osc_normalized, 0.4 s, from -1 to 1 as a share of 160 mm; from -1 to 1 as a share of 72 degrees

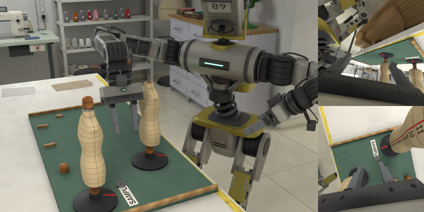R 545 -52 183, 16 26 -95, 85 -52 0, 43. L 265 221 158, 1 -74 -67, 100 1 1, 105. Base. Camera 1236 532 613, -77 -52 -38, -56 83 0

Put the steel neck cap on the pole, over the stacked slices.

[0.147, 0.007, -0.516, 0.076, -0.043, -0.001, 0.21, 0.000, 0.000, 0.000, 0.000, 0.000, 0.000, -0.91, 0.000, 0.000, 0.000]
